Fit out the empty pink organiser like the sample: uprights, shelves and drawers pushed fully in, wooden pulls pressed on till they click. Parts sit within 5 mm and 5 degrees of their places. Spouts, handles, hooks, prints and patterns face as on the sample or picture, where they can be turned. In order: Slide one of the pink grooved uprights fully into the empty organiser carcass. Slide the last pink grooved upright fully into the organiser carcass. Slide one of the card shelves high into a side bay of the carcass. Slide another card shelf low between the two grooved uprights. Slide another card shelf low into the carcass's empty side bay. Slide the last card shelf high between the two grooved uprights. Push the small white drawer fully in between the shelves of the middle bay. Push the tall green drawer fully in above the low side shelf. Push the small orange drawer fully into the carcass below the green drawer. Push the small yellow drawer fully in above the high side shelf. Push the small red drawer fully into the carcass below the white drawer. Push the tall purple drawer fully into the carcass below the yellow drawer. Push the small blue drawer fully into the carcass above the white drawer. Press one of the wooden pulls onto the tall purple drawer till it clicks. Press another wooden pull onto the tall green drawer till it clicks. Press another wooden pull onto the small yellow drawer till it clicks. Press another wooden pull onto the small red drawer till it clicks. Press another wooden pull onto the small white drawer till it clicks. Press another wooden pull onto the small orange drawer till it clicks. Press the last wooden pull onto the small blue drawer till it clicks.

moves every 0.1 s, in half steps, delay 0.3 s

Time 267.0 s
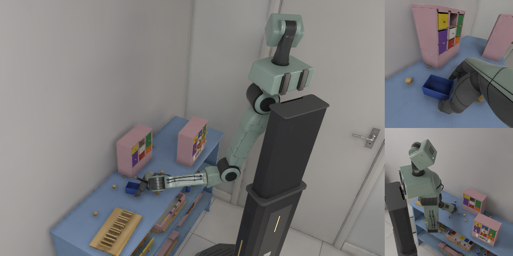C534 R454834587451586510520500598041t519515649i519598650m508553590r487548579e563773566

Rt501514498i502485498m500499496r500500497
Rt502524496i503476495r500500496
Rt502523496m500500496
Rt502524495i503477495m500500496r500500497
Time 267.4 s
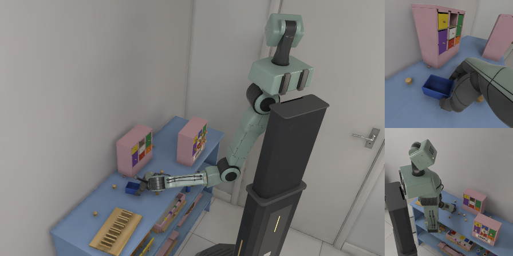C534 R454834587451586510520500598031t519521648i520590650m508553589r487548579e563773566

Rm500500496r500500497
Rt502523495i503478495m500500496r500500497
Rt502522495i503479495m500500496r500501497
Rt502520496i503480496m500500496r500501497
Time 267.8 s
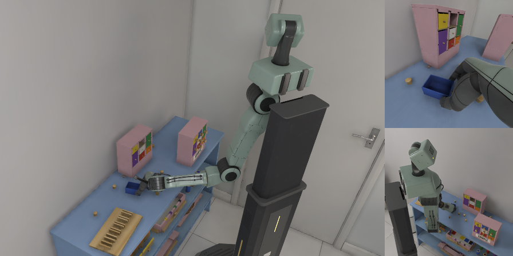C534 R454834587451586510520500598027t519524648i520588650m508552583r487548574e563773566

R500494500t502519496i503481496m500500497r500501497
R502486500i502481496m500501497r500501497
R503472505500502500500r500501498
R508460513
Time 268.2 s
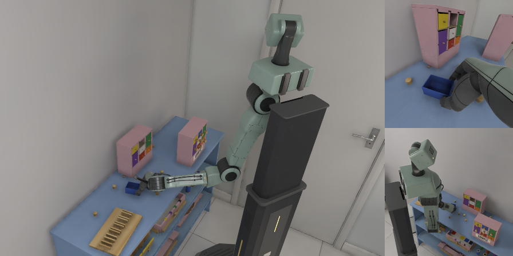C534 R454834587451586510520500598027t519524648i520588650m508552578r487549570e563773566

R516450529500506498500m500501499r500502499
R524444544498508498500t501518497i503482497
R528438555498510500500
R533436563500512500500
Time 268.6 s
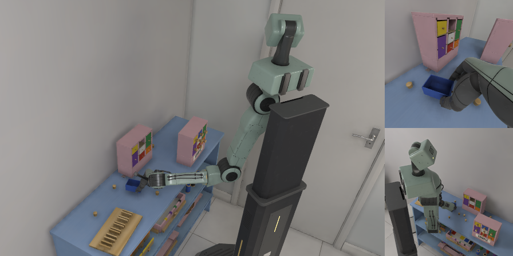C534 R456826591452587512523500597028t520524648i519588650m508553576r487551568e565774567

R535436566500514498500t501517497i502483497
R533434565500516498500t501516497i502484497
R531436567502516500500t501515497
R528440569502516500500i502485497
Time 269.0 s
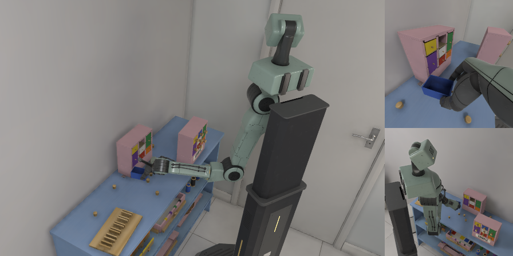C534 R462813602453587514529501596028t519524649i520588650m508554575r487552567e569774569

R524446570502514500500
R516452569504514503500
R506468553504512503500
R497484532t502517497i502483497
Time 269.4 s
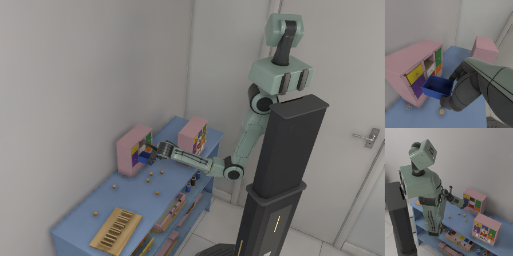C534 R469799617455587519540501592029t519523648i520588650m508554575r487552567e569774571

R496494516
hold
R500498500502502500500
hold
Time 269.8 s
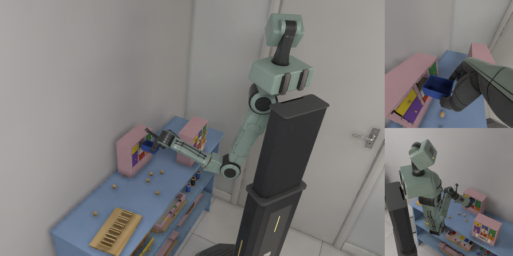C534 R470793628455587523546500589029t519523648i520588650m508554575r487552567e566774573

R500500498500500500500
hold
R500500500
hold
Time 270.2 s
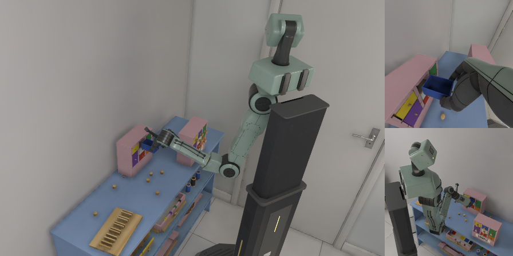C534 R470793628455586523546500589029t520523648i520588650m508554575r487552567e566774573

hold
R496500501
R492500503500500502500
R489500505t501516497i502484497
R489500505
R490498503
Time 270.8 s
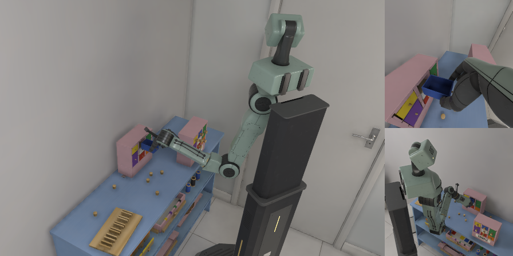C534 R469793628455586523546500589029t520523648i520588650m508554575r487552567e565773573

R491500505
R491500505
R489500505
R489498505
